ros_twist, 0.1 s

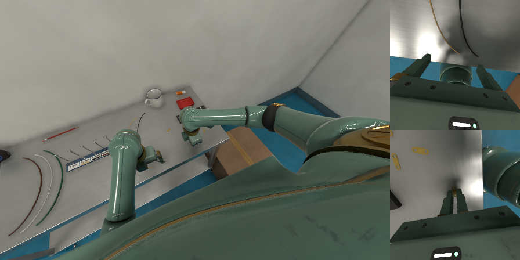R 397 -135 12, 1 -1 -100, -100 -7 -1, 10. L 346 91 60, 0 0 -100, 0 -100 0, 110. Camera 113 -27 612, 49 -21 -84, -40 -92 0

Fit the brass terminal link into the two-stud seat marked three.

right_twist: {linear: {x: -0.037, y: -0.010, z: 0.005}, angular: {x: -0.04, y: -0.02, z: 0.69}}
right_gripper: {position: 0.010}
left_twist: {linear: {x: 0.000, y: 0.000, z: 0.000}, angular: {x: 0.00, y: 0.00, z: 0.00}}
left_gripper: {position: 0.110}
